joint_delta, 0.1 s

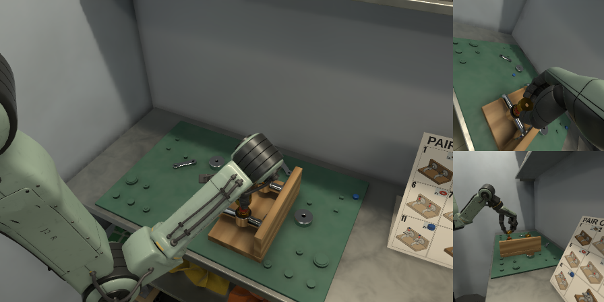R joints 26 4 121 35 -106 -51, 492 -68 155, 0 0 -100, 76 65 0, 31, tips 19 30 148, 30 81 150, 8 80 149, -13 52 67. Torso joints 755. Base. Camera 7 -443 841, 56 49 -66, 64 -77 -3

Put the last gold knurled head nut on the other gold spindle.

R500497496499506496485t501523493i499489497m499488496r500499500 B500500500
